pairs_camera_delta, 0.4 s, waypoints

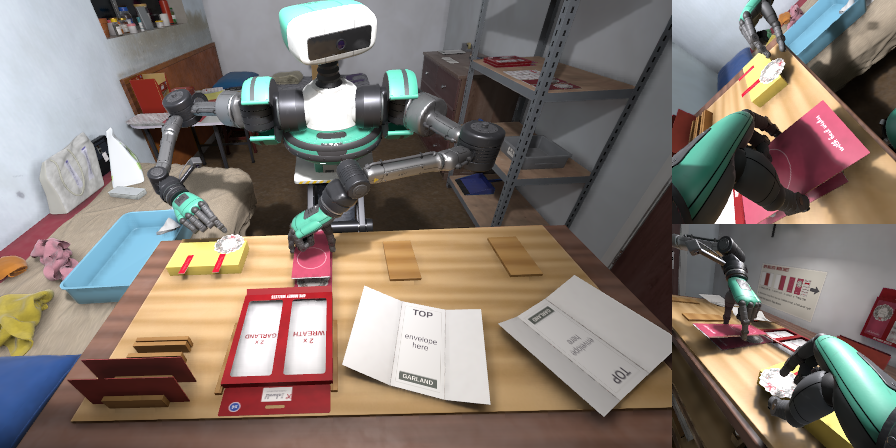R -300 11 799, 66 69 31, 39 5 -92, 18, tips 15 24 124, 15 69 126, 6 44 75, -10 40 66, -21 39 60. L -59 59 740, 6 79 61, 100 -3 -6, 56, tips 16 3 124, 14 -94 125, 6 -44 66, -10 -41 59, -22 -41 53. Base. Camera 542, -5 -80 -60

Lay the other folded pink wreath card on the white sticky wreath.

R: position x=+4 y=+24 z=-2 rotation rx=+0.0 ry=+0.0 rz=+0.1 thumb thumb_x=+0 thumb_y=+0 thumb_z=+0 index index_x=+0 index_y=+0 index_z=+0 middle middle_x=+0 middle_y=+0 middle_z=+0 ring ring_x=+0 ring_y=+0 ring_z=+0 little little_x=+0 little_y=+0 little_z=+0 | L: position x=+0 y=+31 z=-5 rotation rx=+1.4 ry=+0.3 rz=+0.6 grip=-15 thumb thumb_x=-1 thumb_y=-8 thumb_z=+1 index index_x=+0 index_y=+8 index_z=+1 middle middle_x=+0 middle_y=+0 middle_z=+0 ring ring_x=+0 ring_y=+0 ring_z=+1 little little_x=+1 little_y=+1 little_z=+1 | base forward=+0 left=+0 turn_left=+0.0
